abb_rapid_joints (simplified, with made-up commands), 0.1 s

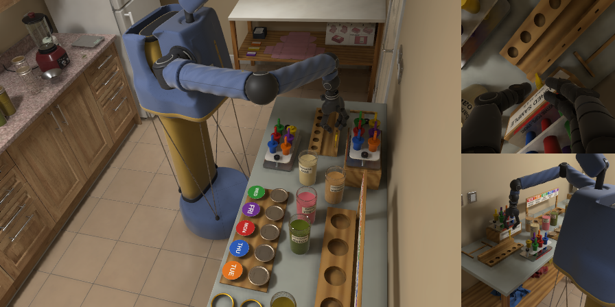R joints 104 16 -107 100 -71 5 119, 762 63 164, 11 6 -99, 57 81 11, 24, tips 0 -24 177, 15 22 178, -15 22 178. Torso joints 698. Base. Camera 1188 -1380 1397, -44 59 -68, 86 50 -11
MoveAbsJ [103.7,16.1,-106.9,100.1,-71.1,4.7,119.4], v10, fine, tool0;
g_MoveTo 24.0;
Set_thumb [0.0,-24.1,176.6];
Set_index [15.2,22.5,178.0];
Set_middle [-15.2,22.4,177.8];
Set_torso [698.2];
Set_base [0.0,0.0,0.0];

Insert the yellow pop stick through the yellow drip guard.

MoveAbsJ [103.4,15.9,-107.0,99.8,-70.9,4.5,119.3], v20, fine, tool0;
g_MoveTo 24.6;
Set_thumb [0.0,-24.6,176.6];
Set_index [15.2,22.3,178.0];
Set_middle [-15.2,22.7,177.7];
